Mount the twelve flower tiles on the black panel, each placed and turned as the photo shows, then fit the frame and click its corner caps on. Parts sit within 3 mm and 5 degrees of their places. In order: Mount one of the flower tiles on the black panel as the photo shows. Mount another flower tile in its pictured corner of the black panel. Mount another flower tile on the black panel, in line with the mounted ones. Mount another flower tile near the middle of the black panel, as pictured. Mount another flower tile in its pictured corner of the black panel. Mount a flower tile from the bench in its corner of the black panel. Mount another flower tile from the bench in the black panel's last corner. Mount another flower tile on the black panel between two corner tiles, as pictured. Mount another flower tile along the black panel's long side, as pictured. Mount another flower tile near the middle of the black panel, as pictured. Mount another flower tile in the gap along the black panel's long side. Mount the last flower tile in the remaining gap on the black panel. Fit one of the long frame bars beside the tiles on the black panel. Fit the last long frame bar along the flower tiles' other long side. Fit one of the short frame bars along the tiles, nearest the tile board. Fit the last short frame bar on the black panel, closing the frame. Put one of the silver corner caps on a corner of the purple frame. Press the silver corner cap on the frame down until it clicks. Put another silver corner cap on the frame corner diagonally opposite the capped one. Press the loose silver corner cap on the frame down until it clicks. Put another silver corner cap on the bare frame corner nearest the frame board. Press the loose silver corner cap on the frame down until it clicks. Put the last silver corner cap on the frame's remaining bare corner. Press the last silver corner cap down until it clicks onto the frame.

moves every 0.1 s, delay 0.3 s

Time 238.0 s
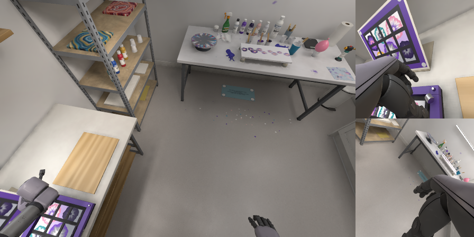C558 R583692229516599497502503600096t515488623i526605624m505606625r484606622l460602603e559627129 L331711264500600500595500532053t515499626i525407627m505454597r489460566l473463560e373619204

Lm500500497
L500500500500501500500t501493502i500503501
L500500500499503500500t500490502i499507501
L500501501497506500500t500487502i499510501
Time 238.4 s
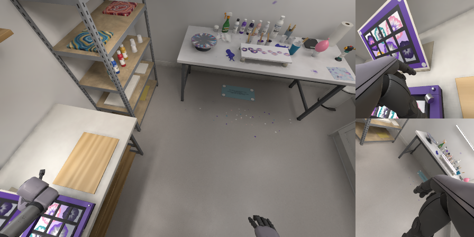C558 R583692229516599497502503600096t515488623i526605624m505606625r484606622l460602603e559627129 L331711264500600500595500531071t515512623i526395625m505457575r489460566l473463560e373619204

L501502502494511500500t500489500i499510500
L503502502492514500500t500493500i499510500
L503502502491516501500i499510500
L503502502491517501500t500512498i499511500
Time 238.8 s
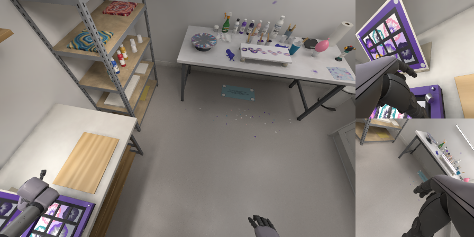C558 R583692229516599497502503600096t515488623i526605624m505606625r484606622l460602603e559627129 L331712265500600496597501522053t515500626i525406626m505457574r489460566l473463560e374620204

L503502503492517502500i499510499
L503502502492517503500i499511500
L504503501492517503500i499511500
L503503501492517504500t500501500i499511500
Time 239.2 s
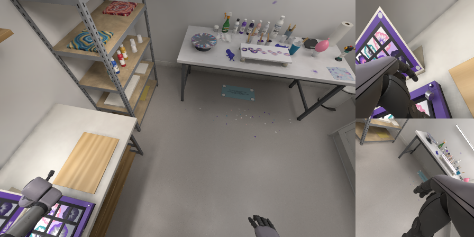C558 R583692229516599497502503600096t515488623i526605624m505606625r484606622l460602603e559627129 L332712265496598483600504498052t515505625i524419626m505457574r489460566l473463560e376622204

L503503502492517504500t500490502i500506499m500500499l500500499
L504503502492517505500t500498500i500501500m500499500l500500499
L504502502493517505500t500496500i500502500l500499500
L504503501493517506500t500497499m500500501l500500501
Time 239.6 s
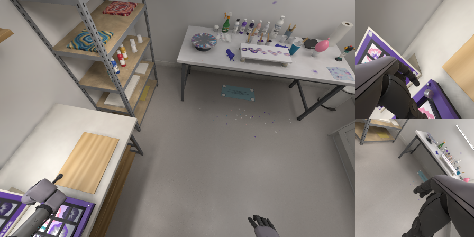C558 R583692229516599497502503600096t515488623i526605624m505606625r484606622l460602603e559627129 L333713265485595473596507472048t515507625i522431625m505457574r489460566l473463560e379626202

L504503501493517506500t500492499
L505503501494517506500t500490500
L504503500495517507500t500489500
L504503499495517508500t500489500
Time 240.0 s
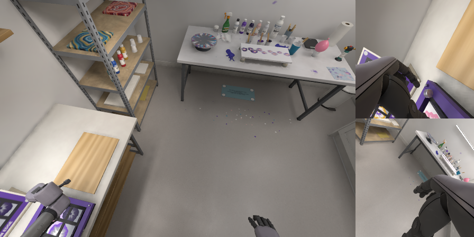C558 R583692229516599497502503600096t515488623i526605624m505606625r484606622l460602603e559627129 L334714266470590469585510448040t515500625i522433625m505456575r489460566l473462560e382629200

L504503500495517508500t500489500
L504503500496517507500t500489500
L503503500497516507500t500489500
L503502499498512506500t500492499i499508498m500500499l500500499
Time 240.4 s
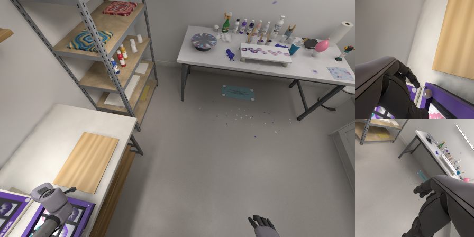C558 R583692229516599497502503600096t515488623i526605624m505606625r484606622l460602603e559627129 L335715266452583471568514428027t515487624i522433625m505456575r489460566l473462560e385630196

L502502499499508504500t501481495i498520493m500500497r500500498l500500497
L501501500500505502500t500499500i500498501m500500499r500500501l500500499
Lt500501501i501495502r500500501
Li501487504m500500502l500500502
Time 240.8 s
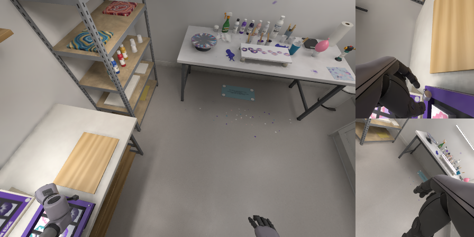C558 R583692229516599497502503600096t515488623i526605624m505606625r484606622l460602603e559627129 L336716266441578478552516416010t515474623i522441623m505456574r489460565l473462559e387631193

Lm500500501l500500501
hold
L499501501
L498502501
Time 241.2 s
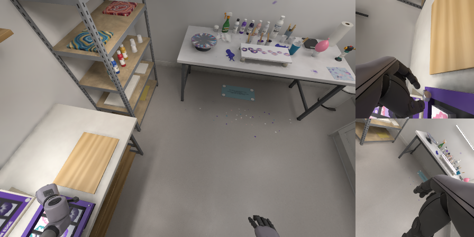C558 R583692229516599497502503600096t515488623i526605624m505606625r484606622l460602603e559627129 L336716266440577480550517415014t515474624i522434626m505457574r489460566l473462559e387631193

L497504501
L497505501
L497505501
L497505501
